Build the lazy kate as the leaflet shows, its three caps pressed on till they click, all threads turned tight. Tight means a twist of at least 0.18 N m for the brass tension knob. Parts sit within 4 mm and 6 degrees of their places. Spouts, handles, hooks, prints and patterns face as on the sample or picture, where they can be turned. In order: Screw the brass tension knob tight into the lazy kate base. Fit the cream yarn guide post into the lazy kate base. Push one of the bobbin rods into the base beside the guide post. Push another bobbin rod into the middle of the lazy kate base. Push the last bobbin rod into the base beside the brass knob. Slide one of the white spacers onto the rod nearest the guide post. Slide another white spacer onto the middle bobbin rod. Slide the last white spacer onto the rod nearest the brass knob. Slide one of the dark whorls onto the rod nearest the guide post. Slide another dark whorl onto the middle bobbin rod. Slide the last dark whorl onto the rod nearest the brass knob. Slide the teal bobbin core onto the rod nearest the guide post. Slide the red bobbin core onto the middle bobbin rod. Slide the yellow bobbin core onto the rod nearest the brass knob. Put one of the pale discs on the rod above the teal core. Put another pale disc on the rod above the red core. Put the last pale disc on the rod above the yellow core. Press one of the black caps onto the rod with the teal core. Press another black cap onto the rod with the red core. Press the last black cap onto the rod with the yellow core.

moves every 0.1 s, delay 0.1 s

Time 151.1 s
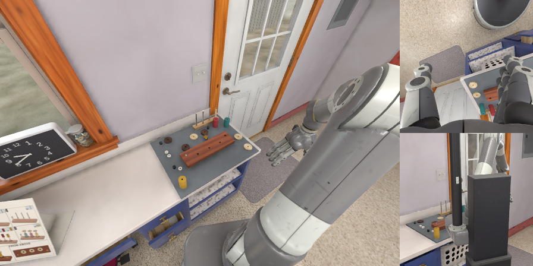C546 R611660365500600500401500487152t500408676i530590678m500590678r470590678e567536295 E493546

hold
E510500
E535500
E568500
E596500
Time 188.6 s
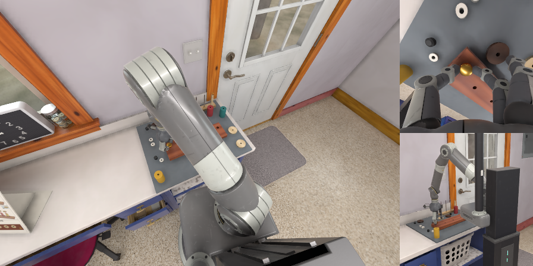C556 R455705369500600500562500579026t500473676i530595676m500523678r470595676e476554317 E485556

R501500499500551500500
R501500499500551500500
R501500499500551500500
R500500498500551500500
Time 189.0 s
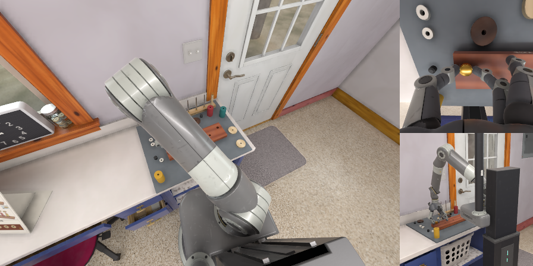C556 R455705369500600500598500521026t500473676i530595676m500523678r470595676e468557311 E485556

R500500499500550500500
R500500499500550500500
R500500499500548500500t500506498m500492498
R500500499500532500500t500502499m500497499
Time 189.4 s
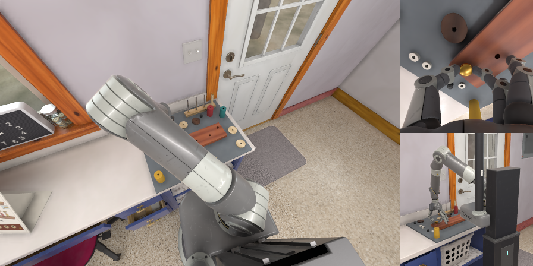C556 R455705369500600500581501442026t500473676i530595676m500523678r470595676e460561304 E485556

R500500499500510500500t500499500m500501500
R500500500500482499500t500498500m500502500
R500500500500459499500t500497500m500503500
R500500499500450500500
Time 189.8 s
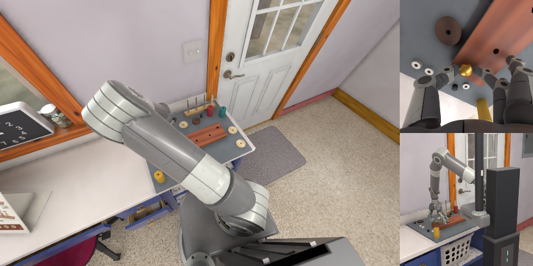C556 R455705369500600500597500474031t500471676i530595676m500526678r470595676e462560305 E485556

R501500500500449500500
R501500501499448500500i500508496m500501500r500508496
R500500501499449500500i500517491m500501500r500516491
R500499500500449500500i500517491m500501500r500517491
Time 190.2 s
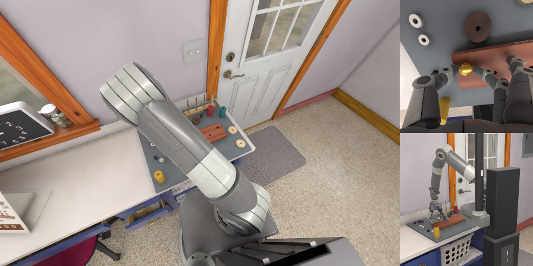C556 R455705369500600500586500551034t500470676i530605671m500527678r470605671e470556313 E485556

R500499500500449501500i500516490m500501500r500516490
R500500500500449500500i500513490m500501500r500513490
R501500500500449500500i500511491r500511491
R500500499499449500500i500508493r500508493
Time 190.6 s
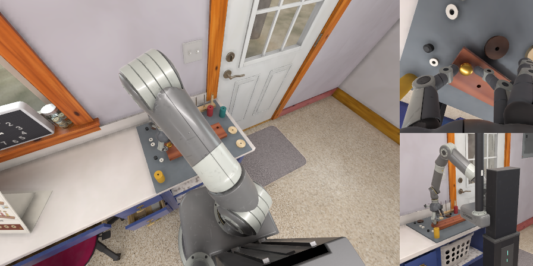C556 R455705369500600500533500594034t500470676i530619661m500528678r470619661e478554319 E485556

R500500500499450500500i500505496r500505496
R500500501500450500500
R500499500500450500500
R501499499500449500500
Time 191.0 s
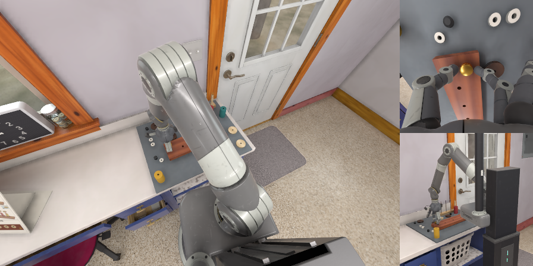C556 R455705369500600500457500590035t500470676i530625657m500528678r470624657e485553325 E485556

R501500500500449500500
R500500500499450500500
R500500500499450500500
R500500500500449500500
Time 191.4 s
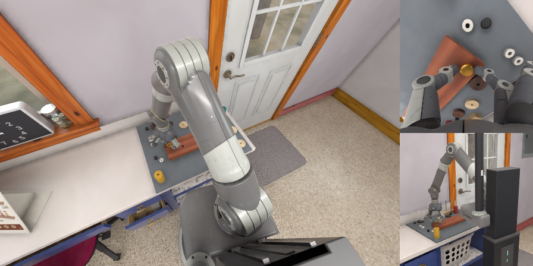C556 R455705369500600500403500523035t500470676i530625657m500528678r470624657e493553331 E485556

R501500500500449500500
R500500500500450500500
R500500500500450500500
R500500500500449500500
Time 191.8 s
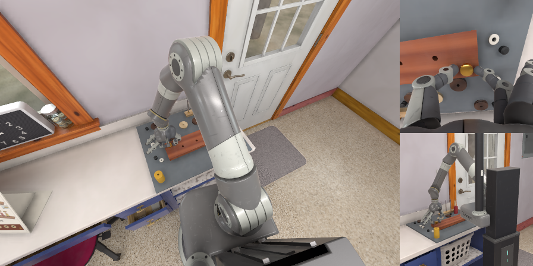C556 R455705369500600500410500456035t500470676i530624657m500528678r470624657e499554336 E485556

R500500500500449500500e514504510
R500500500500450500500
R500500500500450500500
R501500500500449500500
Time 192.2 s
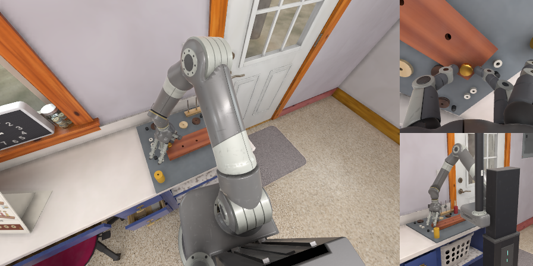C556 R455705369500600501478501403035t500470676i530624657m500528678r470624657e506556340 E485556

R501500500499453500500t500504500m500496500
R500500500500469500500t500505500m500495500
R499500501500486500500
R499500500500495500500t500501500m500498500
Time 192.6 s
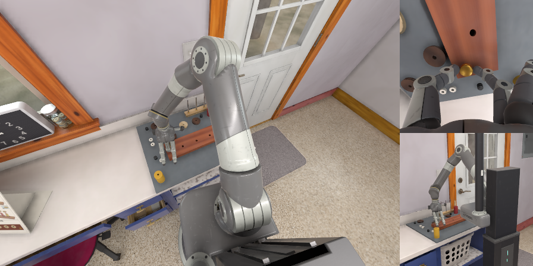C556 R455705369500600500518500402029t500473676i530624657m500525678r470624657e510558344 E485556

R500500500t500503499i500499501m500494498r500498502
Rt500506498i500495505m500490496r500493506
Rt500507498i500491508m500488496r500493506
R500500500500504500500t500508498i500491507r500492506
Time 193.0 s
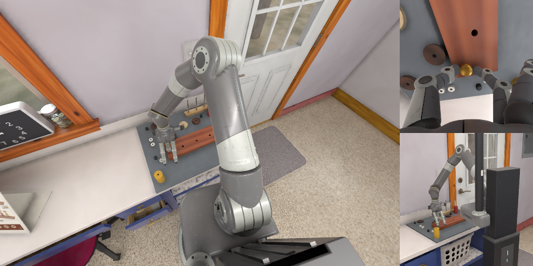C556 R455705369500600500518500402027t500474676i530620661m500524677r470620661e510558344 E485556

R500500500500522500500i500492506m500489497r500492506
R500500500500542500500i500492506r500492506
R500500500500550500500i500492505r500492505
R500500500500551500500i500492505r500492505
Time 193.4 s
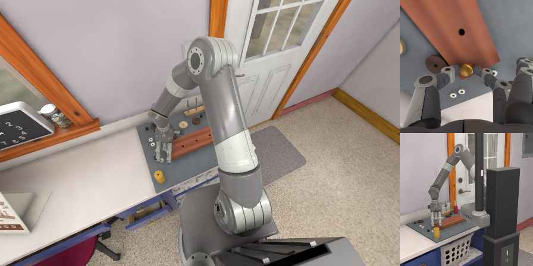C556 R455705369500600500457500410026t500474676i530609669m500524678r470609669e506556341 E485556

R500500500500551500500i500494504r500492505
R500500500500551500500i500493504r500492505
R500500500500551500500r500492505
R500500500500551500500i500497501r500493504
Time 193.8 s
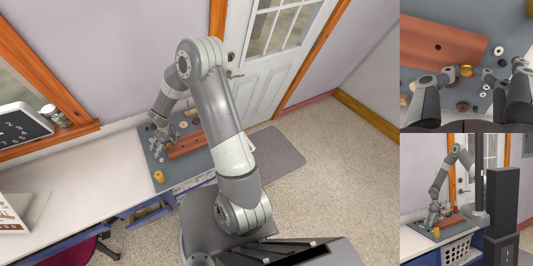C556 R455705369500600500409500458026t500474676i530602673m500524678r470601673e500554336 E485556

R501500500500551500500i500497501m500488496e482497487
R501500500500551500500i500497501r500498501
R501500500500551500500t500506498i500495502
R501500501500551500500
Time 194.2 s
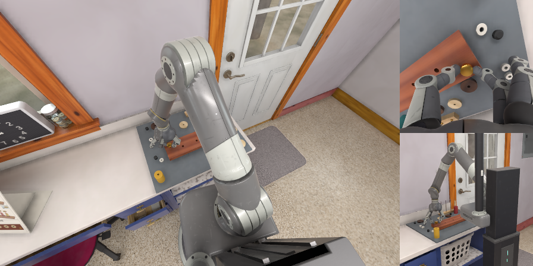C556 R455705369500600500410500545026t500475676i530597675m500524678r470597676e492553330 E485556

R501500500500551500500i500496502r500499500
R501500500500550500500
R501500500500550500500
R501500500500551500500r500498500
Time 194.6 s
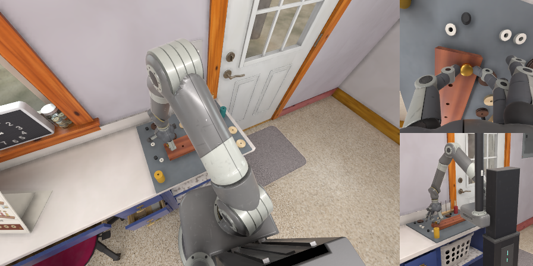C556 R454705369500600500459500591026t500474676i530595676m500524678r470596676e485553325 E485556

R501501500500551500500
R501501500500551500500
R502500500500551500500
R502500499499551500500
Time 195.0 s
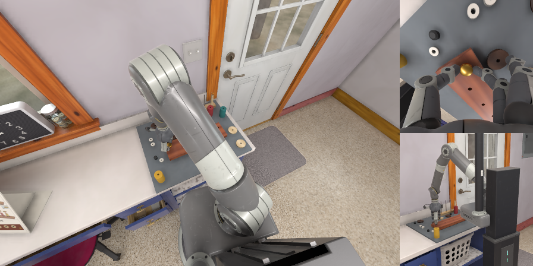C556 R454705369500600500536500593026t500474676i530594677m500523678r470594676e478554319 E485556

R501501499499551500500
R501501499500550499500
R501500499500551499500
R501500499500551500500
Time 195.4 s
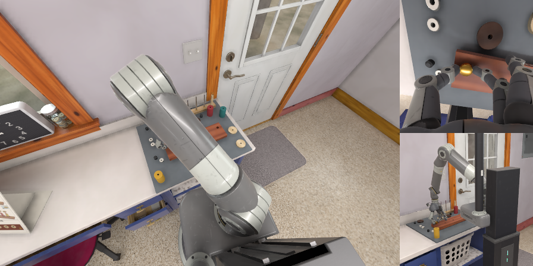C556 R455705369500600500592500540026t500474676i530594677m500523677r470594676e470556313 E485556

R501501499500550500500
R500500499500550499500
R500500499500551499500
R500500499500548500500t500506498m500492498
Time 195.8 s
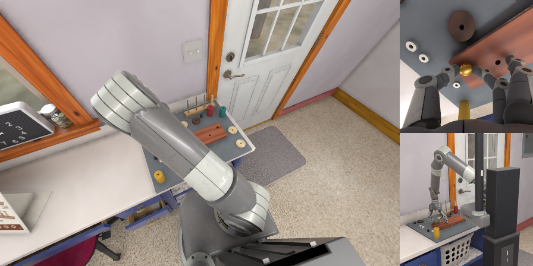C556 R455705369500600500593500463026t500474676i530594677m500523677r470594676e462560306 E485556

R500500500500532500500t500502499m500497499
Rt500499500m500501500
R502501501501483500500t500498500m500502500
R502501500500459500500t500497500m500502500
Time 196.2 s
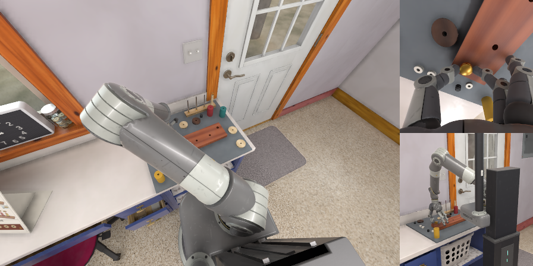C556 R455705369500600500585500448029t500472676i530594677m500525678r470594676e460561304 E485556

R501500500500450500500
R499500500500449500500i500502499m500502500r500502499
R500500500500448500500
R500499500500449500500i500512494r500512494
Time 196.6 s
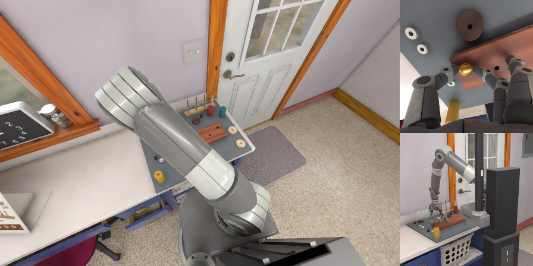C556 R455706369500600500594500533033t500470676i530596676m500527678r470596675e468557311 E485556

R500499500500449500500i500517491m500501500r500519489
R500500500500449500500i500520488m500501500r500518490
R500500500499449500500i500516489r500518488
R500499500499449500500i500512491r500513491
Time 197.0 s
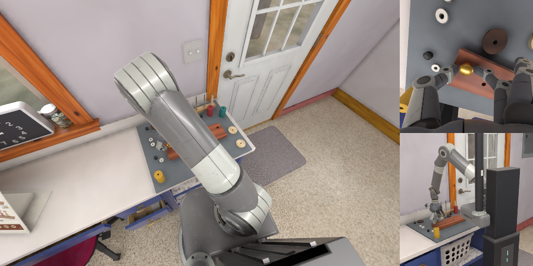C556 R455705369500600500552500586034t500470676i530615665m500527678r470615664e476554318 E485556

R500500500500449500500i500509492r500509493
R501500500500450500500
R501500500499450500500
R500500500499449500500i500505496r500502498
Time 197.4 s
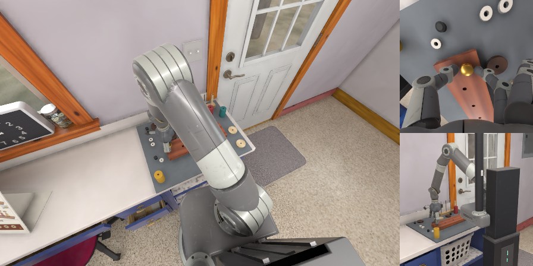C556 R455705369501600500475500597034t500470676i530619662m500528678r470623659e483553324 E485556

R500500500500449501500i500505496
R500499500500450501500
R501499500500450500500i500503497
R500500500500450500500
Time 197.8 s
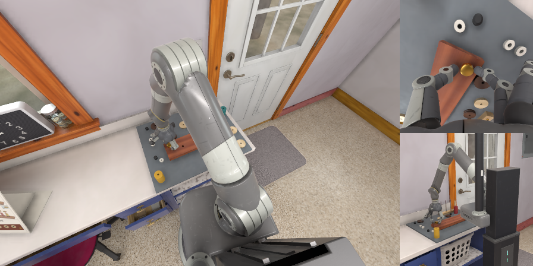C556 R455705369500600500414500551034t500470676i530624658m500528678r470623659e491553329 E485556

R500501500500449500500
R500500500500449500500
R500500500500449500500
R500500500500450500500
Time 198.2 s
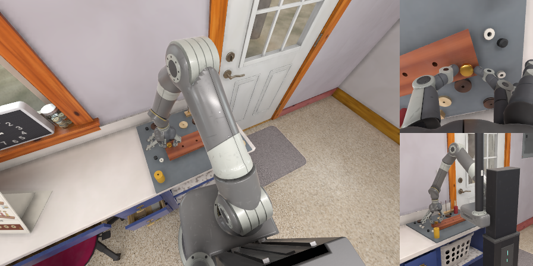C556 R455705369500600500403500474034t500470676i530624657m500528678r470623659e498554335 E485556

R501500500500450500500
R500500500500449500500
R500500500500449500500
R500500500500450500500e511505509
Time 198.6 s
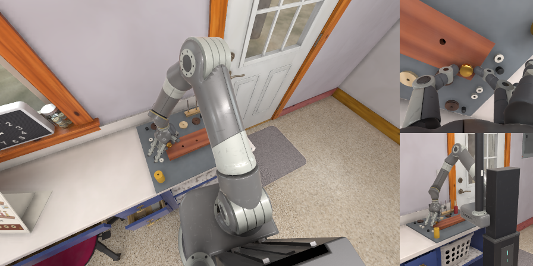C556 R455705369500600500459500409034t500470676i530624657m500528678r470623659e505556340 E485556

R500500500500450500500
R500500500500452500500t500504500m500496500r500502498
R500500501500468500500t500505500
R500500500500486500500m500496500
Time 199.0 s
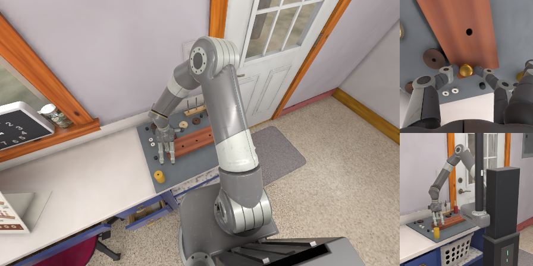C556 R455705369500600500516500401029t500473676i530624657m500525678r470622659e510558343 E485556

R500500499500496500500t500501500m500498500
Rt500503499i500497503m500494498r500501499
Rt500506498i500493506m500490497r500497503
Rt500507497m500490496r500493506
